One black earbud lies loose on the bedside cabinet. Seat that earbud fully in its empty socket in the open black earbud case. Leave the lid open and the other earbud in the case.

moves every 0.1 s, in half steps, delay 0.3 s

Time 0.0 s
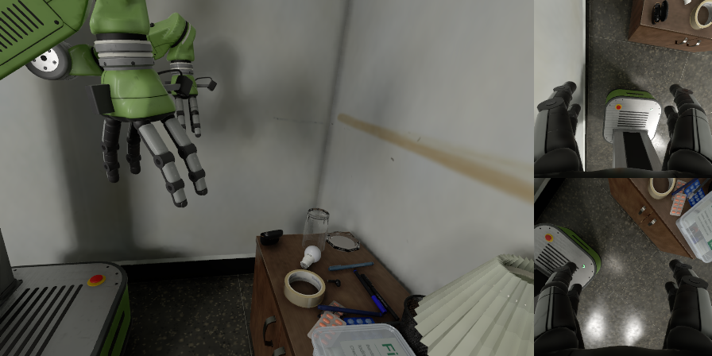C519 R461535339510599510585496448126t518426647i518574647m482574647r482426647e384505329 L446534438512599494532491406126t518574647i518426647m482426647r482574647e366494427

R498498499 L498498499
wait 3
R499500502 L499500502
hold
hold
R498498499
hold
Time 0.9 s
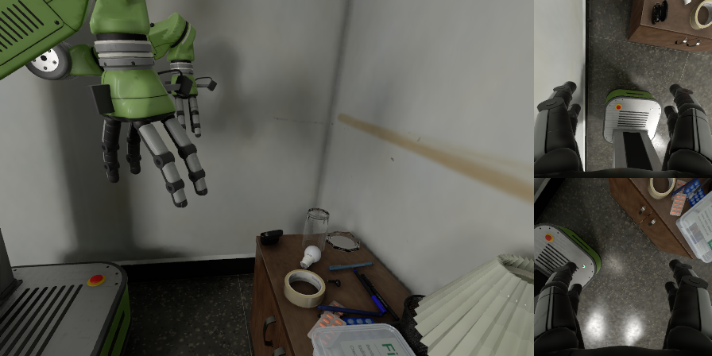C519 R461535339510599510585496448126t518426647i518574647m482574647r482426647e384505329 L446534439512599494532491406126t518574647i518426647m482426647r482574647e366494427

hold
hold
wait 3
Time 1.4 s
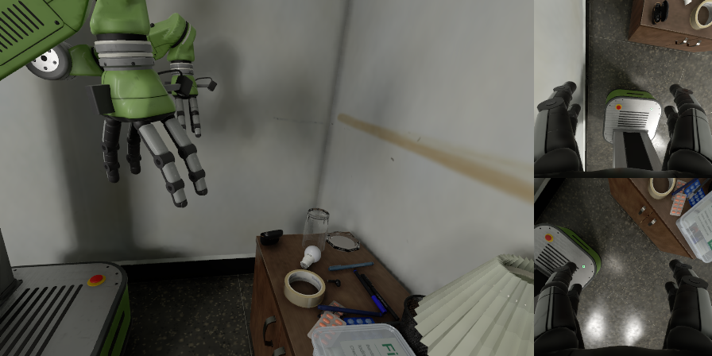C519 R461535339510599510585496448126t518426647i518574647m482574647r482426647e384505329 L446534439512599494532491406126t518574647i518426647m482426647r482574647e366494427

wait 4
L503496500t500499500i500501500m500501500r500499500
Rt500506500i500494500m500494500r500506500 L521484498495502496500t500494500i500506500m500506500r500494500
R500500500t500512500i500489500m500489500r500511500 L543470499491506496500t500488500i500512500m500512500r500488500
Rt500511500i500489500m500489500r500511500 L566456501486508492500t500489500i500512500m500512500r500488500e560468517
Rt500509499i500490499m500490499r500511499 L580448502483510490500t500491500i500511500m500511500r500489500
